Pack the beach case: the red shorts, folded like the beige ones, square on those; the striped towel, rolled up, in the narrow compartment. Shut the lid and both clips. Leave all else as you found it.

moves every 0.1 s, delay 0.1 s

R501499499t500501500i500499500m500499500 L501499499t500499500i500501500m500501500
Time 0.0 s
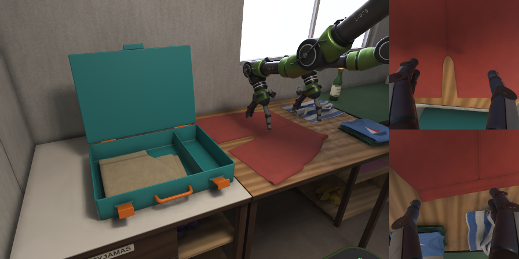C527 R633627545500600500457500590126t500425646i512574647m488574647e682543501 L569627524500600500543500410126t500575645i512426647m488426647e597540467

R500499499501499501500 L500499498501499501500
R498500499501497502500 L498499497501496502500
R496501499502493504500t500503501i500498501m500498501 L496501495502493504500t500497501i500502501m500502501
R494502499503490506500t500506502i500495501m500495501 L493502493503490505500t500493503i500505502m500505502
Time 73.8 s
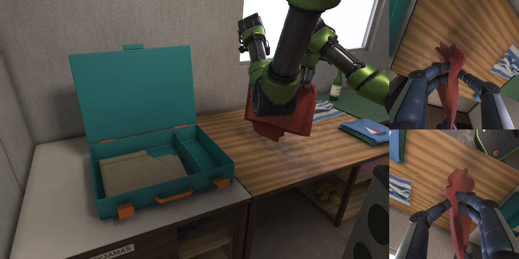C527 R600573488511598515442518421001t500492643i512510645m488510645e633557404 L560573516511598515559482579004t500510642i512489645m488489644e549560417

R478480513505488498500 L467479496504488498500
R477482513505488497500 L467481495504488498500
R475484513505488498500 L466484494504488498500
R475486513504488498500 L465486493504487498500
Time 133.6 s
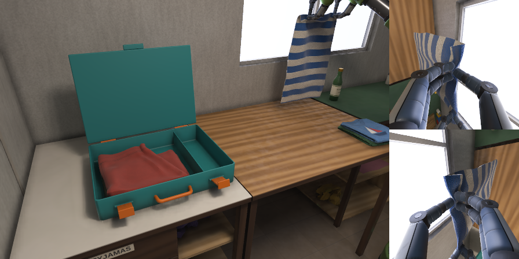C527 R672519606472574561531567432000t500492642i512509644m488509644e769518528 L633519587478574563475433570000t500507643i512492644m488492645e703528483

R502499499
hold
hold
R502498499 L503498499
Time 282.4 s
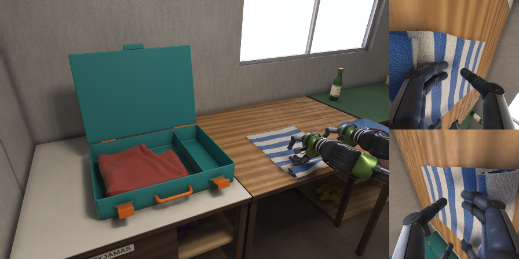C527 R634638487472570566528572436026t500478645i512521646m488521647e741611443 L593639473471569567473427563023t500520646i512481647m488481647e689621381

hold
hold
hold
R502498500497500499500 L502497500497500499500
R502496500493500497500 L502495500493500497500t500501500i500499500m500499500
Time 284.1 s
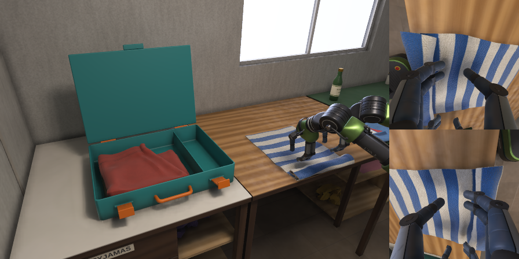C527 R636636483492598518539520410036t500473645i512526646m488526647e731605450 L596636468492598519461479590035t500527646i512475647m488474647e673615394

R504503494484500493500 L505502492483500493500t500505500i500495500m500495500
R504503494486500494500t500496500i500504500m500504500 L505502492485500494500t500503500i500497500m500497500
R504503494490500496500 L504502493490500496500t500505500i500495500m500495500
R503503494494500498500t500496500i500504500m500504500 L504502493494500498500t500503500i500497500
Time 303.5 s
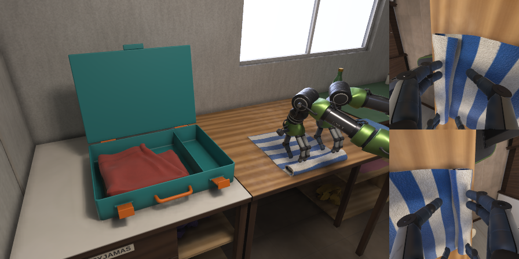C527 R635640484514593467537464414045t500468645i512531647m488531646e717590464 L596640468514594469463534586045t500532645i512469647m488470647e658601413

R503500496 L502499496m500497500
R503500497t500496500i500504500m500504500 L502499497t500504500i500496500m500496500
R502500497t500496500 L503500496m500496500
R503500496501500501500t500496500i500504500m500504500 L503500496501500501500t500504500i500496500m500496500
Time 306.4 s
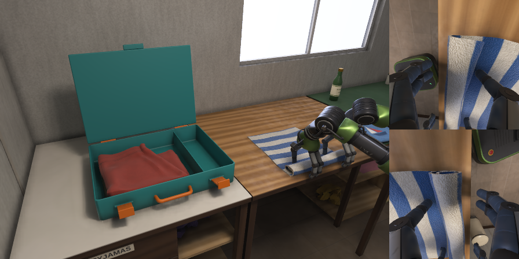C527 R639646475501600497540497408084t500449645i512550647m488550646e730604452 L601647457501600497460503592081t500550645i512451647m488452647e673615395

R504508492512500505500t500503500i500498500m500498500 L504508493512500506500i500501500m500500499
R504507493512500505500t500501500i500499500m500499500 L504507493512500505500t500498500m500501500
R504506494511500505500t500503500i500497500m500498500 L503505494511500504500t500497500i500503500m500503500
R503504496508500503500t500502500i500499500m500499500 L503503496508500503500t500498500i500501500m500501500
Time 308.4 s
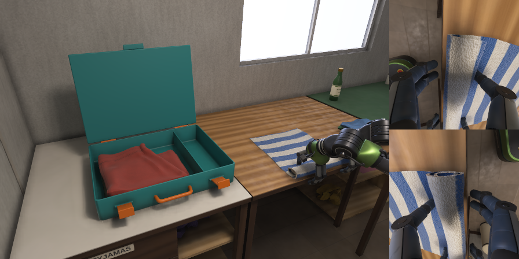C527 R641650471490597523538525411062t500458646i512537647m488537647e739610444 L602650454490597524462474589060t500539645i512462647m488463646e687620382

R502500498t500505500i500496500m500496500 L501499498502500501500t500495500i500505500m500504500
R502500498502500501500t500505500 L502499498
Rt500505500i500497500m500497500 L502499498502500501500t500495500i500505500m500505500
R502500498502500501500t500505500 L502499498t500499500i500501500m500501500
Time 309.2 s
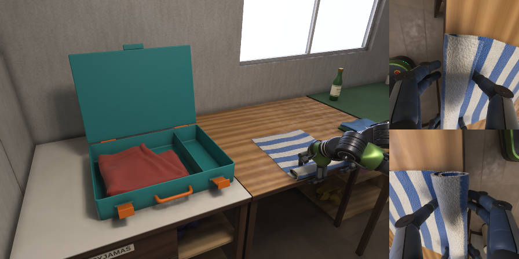C527 R641650470488596527538530412049t500465646i512531647m488531647e741611443 L602650453488595527463470588049t500534645i512469647m488468647e689621381

R502500497 L502499497502500500500t500495500i500504500m500504500
Rt500502499m500498499
R502500499501500500500t500502499i500498499m500498499 L502499499501500501500t500495500
Rm500499500 Lt500499500m500501500
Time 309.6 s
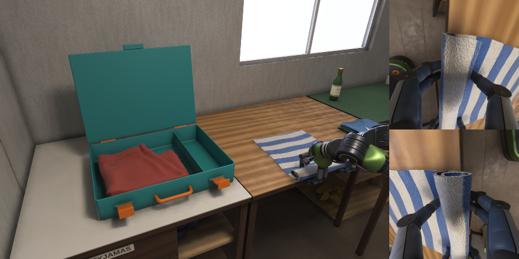C527 R642650469487595529538532413043t500468646i512528647m488527646e741611443 L603650452488595529463468587042t500531645i512472647m488472647e690621380

Ri500499500 Lt500498500
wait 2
R501499499 Li500501500m500501500
R501499499499500500500 L501499499
L501499499499500499500
R501498499497500499500 L501498499498500499500i500501500
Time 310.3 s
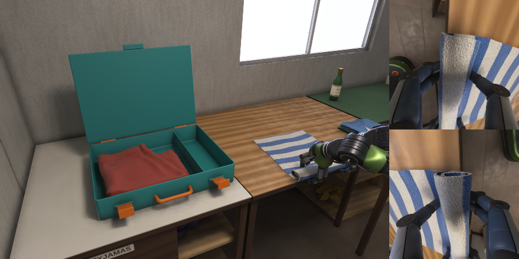C527 R642650469487595529538532413041t500469645i512527647m488527647e741611442 L603650452487595529463468587039t500529645i512473647m488473647e690621379

R501496500494500498500 L501496500494500497500
R500493502490500496500 L501494502490500496500t500497500i500502500m500502500
R500492503487500495500 L500492503487499495500t500499500i500501500m500501500
R499492504486500494500t500501500 L499492504486499494500t500499500i500501500
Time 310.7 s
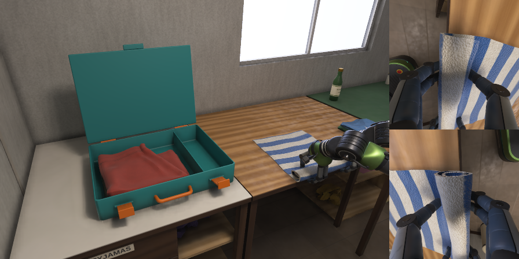C527 R642649469490597524538526411041t500469645i512527647m488527647e740611443 L603649452490597524462474589038t500529645i512474647m488473647e688621381

R500493504486500494500 L499492504485500494500t500499500i500501500m500501500
R500493504486500494500 L499493503485500494500
R500495503486500494500t500504500i500497500m500497500 L500494503486500494500i500501500
R499495504485500494500i500496500m500496500 L500495504486500494500t500499500i500501500m500501500
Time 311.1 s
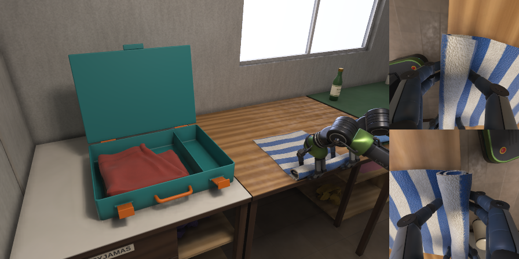C527 R641647470497600507540507409040t500470645i512527647m488527647e735608447 L602647453497600506460493592035t500527645i512475647m488475646e680618388

R500496504485500494500t500504500 L500495504486500494500
R500496504485500494500t500500501i500499500m500499500 L500495504485500494500i500501500
R500496504486500494500t500501500i500499500m500499500 L500496504486500494500t500499500i500501500m500501500
R499496504486500494500m500499500 L500496504486500494500
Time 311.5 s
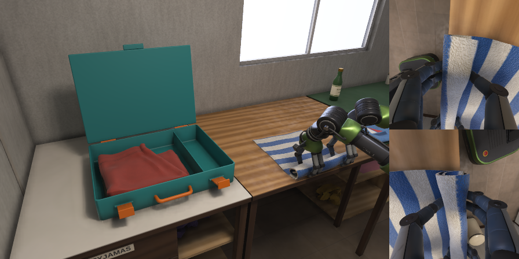C527 R641646471505599489539488409033t500474645i512524647m488524647e730604451 L602646454505599489460512591033t500526645i512476647m488475646e673615395

R499496504486500494500i500499500 L499497504486500494500i500501500
R500497504486500494500m500499500 L499497504486500494500m500501500
R500497505486500494500 L499497505486500494500t500499500i500501500
R499498505486500495500 L499497505486500494500
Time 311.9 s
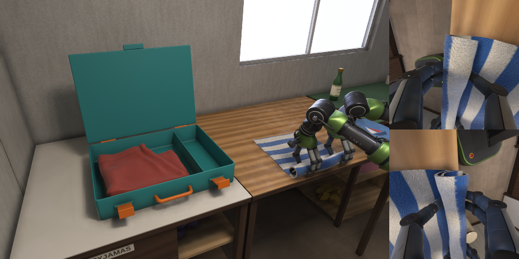C527 R641645472512595472538469413031t500474645i512523647m488523647e725599456 L602645455512595472462530587032t500526645i512477647m488476646e666610402

R499498505485500494500i500499500 L499497506486500494500i500501500m500501500
R499498505486500494500 L499498505486500495500
R499498505488500495500 L499498504488500496500
R500498504491500497500m500499500 L500498504491500497500t500499500i500501500
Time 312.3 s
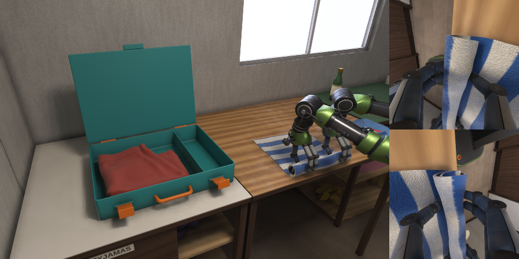C527 R640644473520588456535452420030t500475645i512522647m488522647e719593462 L601644456519588456465548581030t500525645i512478647m488477646e660604410

L500498502495500498500m500501500
hold
Li500501500
hold
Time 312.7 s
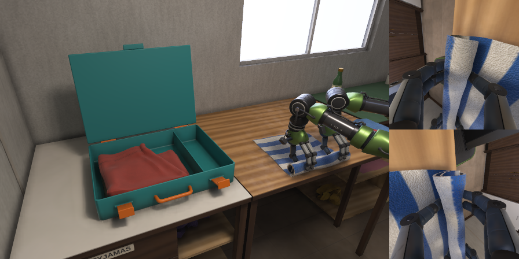C527 R640644474522583449533444424030t500475645i512522647m488522647e717589465 L601644457522583449467556576029t500524645i512478647m488478646e657600414

hold
R501499501502500501500 L501499501502500501500
R500498503504500502500i500501500m500502500 L501498503504500502500t500501500i500498500m500499500
R499497505507500503500t500499500i500503500m500503500 L500497505507500503500t500502500i500497500m500498500
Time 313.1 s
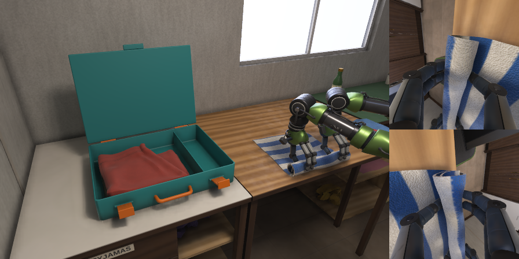C527 R640644474522584450533445423030t500475645i512522647m488522647e717590465 L600644457522584450467555577028t500524645i512479647m488478646e658600414

R498496506508500503500t500498500i500504500m500504500 L498496506508500504500t500503500i500495500m500496500
R498496508509500504500 L497495508509500504500m500497500
R498495508509500504500 L497495508509500504500i500498500
R498496509508500504500 L498495508508500503500
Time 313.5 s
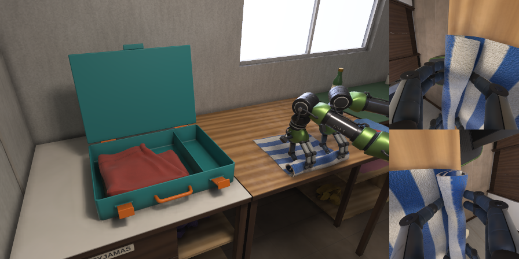C527 R638643476519588457535453419035t500473645i512525647m488525647e718591463 L599643460518589457465546581035t500527645i512475647m488475646e659602412

R498496509508500503500m500501500 L498495509508500503500
R498496509507500503500 L498496509507500503500
R497496508507500503500 L498496509507500503500
R497496508506500503500 L498496509506500503500
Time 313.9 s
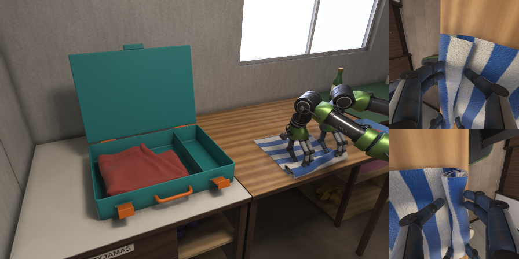C527 R637642480515593466537463415036t500473645i512526647m488526647e719593462 L598642463515593466463537585036t500527645i512474647m488474646e660603411

R497497509507500503500 L497496509506500503500
R498497509508500503500 L497497509508500504500
R498497509509500504500 L498497508509500504500
R498497508510500504500 L498497508510500504500
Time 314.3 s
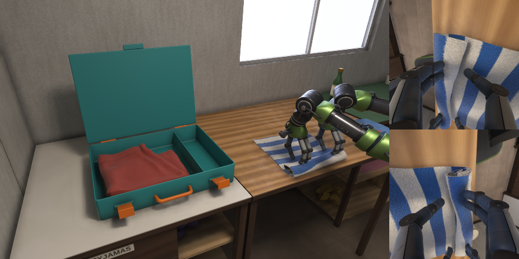C527 R636641483511596474538472412036t500473645i512526647m488526647e720593461 L597641467511596474462529588036t500527645i512474647m488474646e660604410

R498497508510500505500 L498496508511500505500
R498497508511500505500 L498497508511500505500
R498498509511500505500 L498498508511500505500
R497498509511500505500 L497498509511500505500
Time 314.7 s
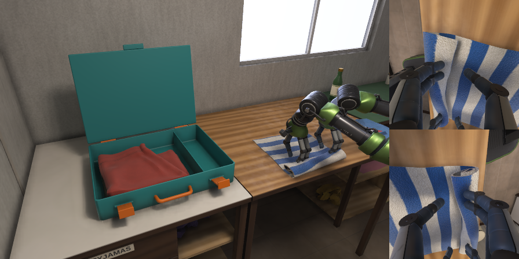C527 R634641486506599486539484409036t500473645i512526647m488526647e722596459 L595641470506599486461515591036t500527645i512474647m488474646e662606407

R498499509511500505500t500499501i500501500 L497498509511500505500t500501500i500499500m500499500
R498499508511500505500 L497499509511500504500
R497499508510500504500t500499500m500501500 L497498508510500504500t500501500m500499500
R498499508510500504500i500501500 L498499508510500504500i500499500m500499500
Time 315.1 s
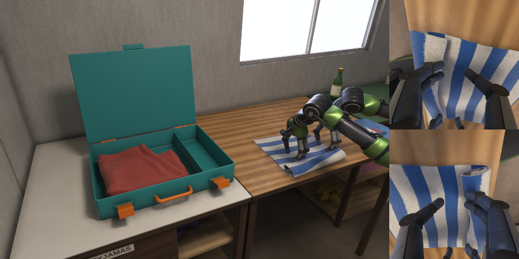C527 R633640490500600499540499408037t500472646i512527647m488526647e724598457 L594640473500600499460501592037t500528645i512474647m488474646e665609404

R498499509510500504500 L498499508510500505500
R499499507509500504500 L498499507509500504500
R499499506507500503500 L499499506507500503500
R499499503504500502500 L500499503504500502500
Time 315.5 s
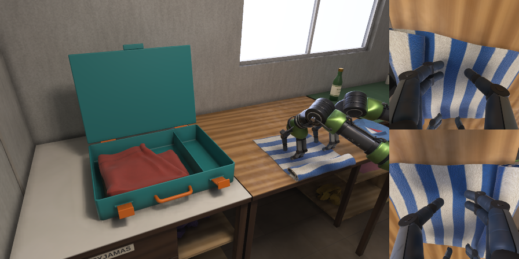C527 R631640493496599511540512409038t500472645i512527647m488527647e725600456 L592640476495599511460488591038t500528645i512473647m488473647e667611402

hold
hold
hold
hold
R502497499497500499500t500499500m500501500 L502496499497500499500t500501500i500499500m500499500
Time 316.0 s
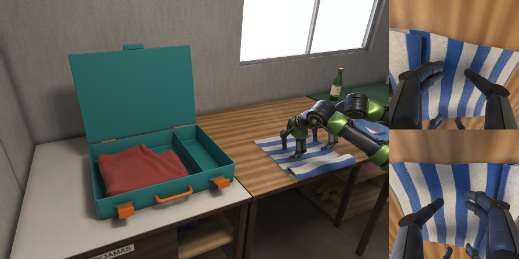C527 R631640494494599514539516409038t500472645i512527647m488527647e726600455 L592640477494599514461484591038t500528645i512473647m488473647e668611401

R503494497493500497500t500498500i500501500 L502494498493500497500t500502500
R504491494488500495500m500501500 L503491495488500495500i500499500m500499500
R505490491485500494500t500498500i500503500m500502500 L505491491485500494500t500502500i500497500m500498500
R506492489484500494500m500502500 L507492488484500493500m500498500
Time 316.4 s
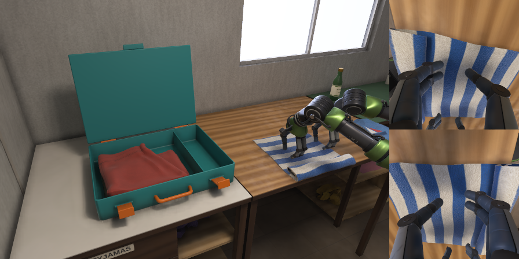C527 R631638492498600505540506408041t500470645i512528647m488528647e724599457 L593639476498600505460494592041t500530645i512472647m488472647e665609403

R507495487485500494500t500496500i500504500m500504500 L507494487485500494500t500504500i500496500m500496500
R507497486488500495500 L507496486488500495500
R508499485491500496500t500496500i500504500m500504500 L507498485491500496500t500504500i500497500m500496500
R508500485492500497500t500496500i500504500m500504500 L508500484492500497500t500504500i500496500m500496500
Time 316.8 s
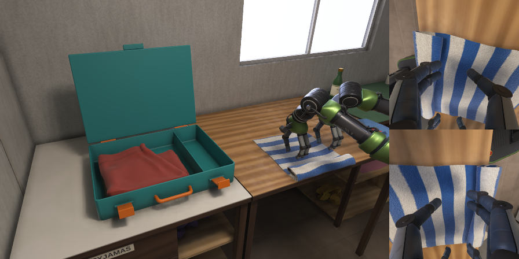C527 R634637487505599488539487409048t500467645i512532647m488532647e721595459 L595637471505599489461512591048t500533645i512468647m488468647e662606408

R508500484493500497500t500496500i500504500m500504500 L508501483493500497500i500496500m500496500
R508501484493500497500t500496500i500504500m500504500 L508501484493500497500t500504500i500495500m500496500
R508501484493500497500t500496500i500504500m500504500 L508501485493500497500t500504500m500496500
R508501486495500498500t500496500i500505500m500505500 L507501486494500498500t500505500i500495500m500495500
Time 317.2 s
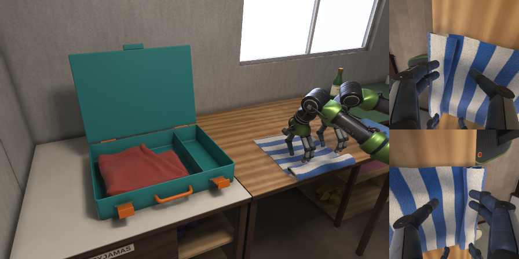C527 R636638481509597479539477411058t500461645i512537647m488537647e721596459 L598638464509597479461523589058t500538645i512463647m488463647e662606407

R507502488496500498500t500497500 L507501488
R506502489499500499500t500496500i500505500m500505500 L506502489t500504500i500495500m500495500
R506503489501500500500t500496500m500504500 L506503489501500500500t500504500m500496500
R505503489502500501500t500495500i500505500m500505500 L505503490t500505500i500495500m500495500
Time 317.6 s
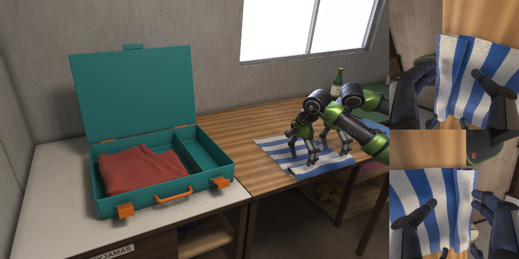C527 R638638477511597476538474411067t500458645i512541647m488541647e722596458 L599638461510597476462526589067t500542645i512459647m488459647e663607406

R505504491502500501500 L505503491502500501500
R505504492502500501500t500495500i500505500m500505500 L505504492502500501500t500504500i500495500m500495500
R505505493502500501500 L505505492502500501500t500504500m500496500
R504504494t500496500i500504500m500504500 L504504494502500501500i500496500m500496500
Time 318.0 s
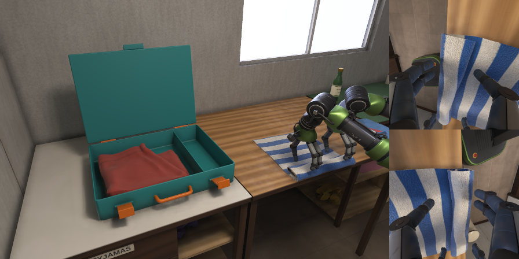C527 R639640474510597479539477411077t500452645i512546647m488546647e724599456 L601640458509597479461523589076t500547645i512454647m488454647e666610403

R503503495501500501500t500498500i500502500 L503503495t500502500
hold
hold
hold
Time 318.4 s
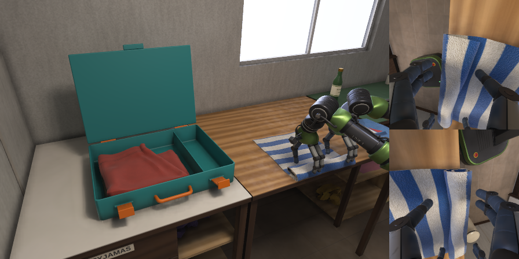C527 R640641473509598480539478411082t500450645i512549647m488549647e726600455 L601641456509598480461522590081t500550646i512451647m488451647e667611401

R502501498502500501500 L502501499502500501500t500501500m500499500
R503502496504500502500t500499500i500502500m500501500 L502502498503500502500t500503500i500498500m500497500
R504504493506500503500 L503504496506500503500
R505505491507500503500t500498500m500502500 L503505495507500503500t500503500i500497500m500497500
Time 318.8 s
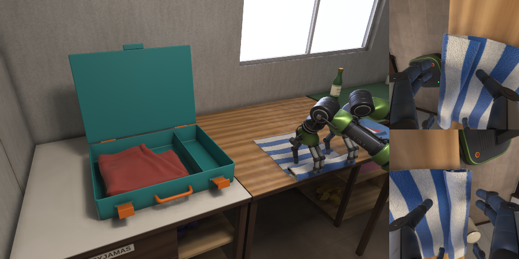C527 R640642472507598482539481410083t500450645i512549647m488549647e727601454 L601642456507598482461519590084t500551646i512450647m488449647e668612400

R505506491508500503500 L504506494508500503500
R505507492509500504500t500499500m500501500 L503507495509500504500t500502500i500498500
R504507493510500504500 L503507496509500504500m500499500
R504508493511500505500t500501500 L503507496509500504500t500501500
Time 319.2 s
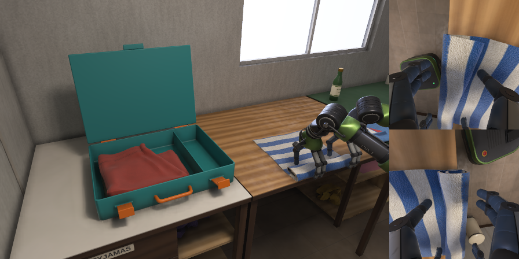C527 R641644469503600492540492409085t500448645i512550647m488551647e731604450 L602645454503600492460509591089t500554646i512448647m488448647e673615395

R504508493511500505500t500502500i500499500 L503508496510500504500t500499500
R504509494512500505500t500503500i500497500m500497500 L503508497510500505500m500501500
R503508495512500505500t500501500i500499500m500499500 L502507497510500504500
R503507497511500505500t500501500i500499500m500499500 L502506498509500504500t500498500i500502500m500503500
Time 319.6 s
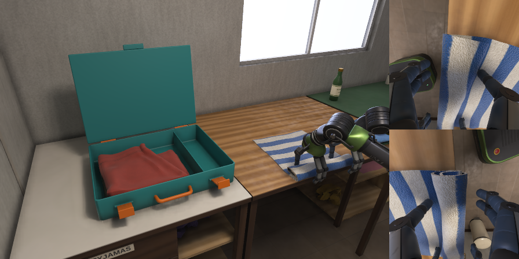C527 R642648467497600506540507408082t500450645i512549647m488549647e735608447 L602648453498600504460496592089t500553646i512447647m488447647e678618389

R502504498508500504500t500501500 L501504499507500503500t500499500i500501500m500501500
R502503500506500503500t500502500 L501503500505500503500t500497500i500502500m500503500
R501502501505500502500t500504500i500497500m500497500 L501502500504500502500t500499500i500500499m500501500
R501502501504500502500t500505500i500495500m500495500 L501502500504500501500t500499500i500501500
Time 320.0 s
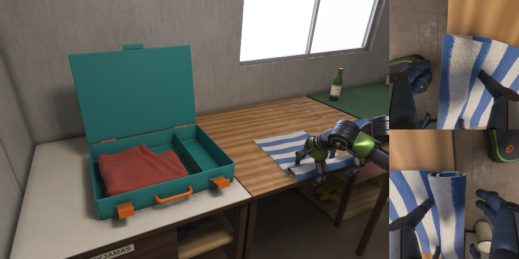C527 R642649467493598516539518410080t500452645i512549647m488549647e739610444 L602649453494599512461487591085t500552645i512449647m488450647e682619386

R501502501504500502500 L501501500503500501500t500499500
R501502500504500502500t500504500i500495500m500495500 L501501501503500502500m500501500
R501502501504500501500t500501500i500499500m500499500 L501501501503500502500t500497500i500503500m500503500
R501501501503500501500t500502500 L501501500503500502500t500499500i500501500m500501500
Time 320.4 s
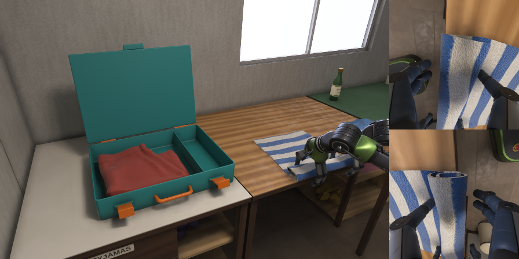C527 R642650468491597521539523411071t500456645i512543647m488544647e740611443 L602650454493598516461482590084t500551645i512449647m488450647e684620384

R500501501503500501500t500504500i500497500m500497500 L501501500503500501500t500499500i500501500m500501500
R500501501504500502500t500501500i500499500m500499500 L501501500503500501500t500495500i500505500m500505500
Rt500501500i500499500m500499500 L501500500503500501500
R501500501503500502500t500505500i500495500m500495500 Lt500495500i500505500m500505500
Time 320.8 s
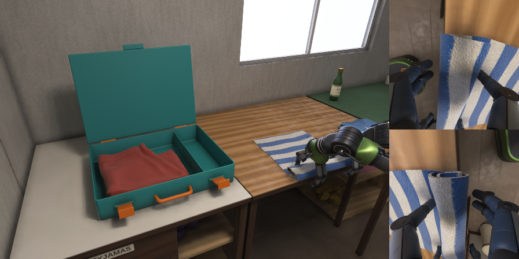C527 R642651468489596526538528412068t500457645i512542647m488543647e741611443 L602650454491598520461478590078t500548645i512453647m488454647e685620383

L502500500502500501500t500499500i500501500m500501500
Rt500505500i500495500m500495500 L502500500t500498500i500501500m500501500
R501499501501500500500t500501500i500499500m500499500 L502499500502500501500t500496500i500503500m500503500
R501500501501500500500t500502500i500499500m500499500 Lt500498500i500501500m500501500
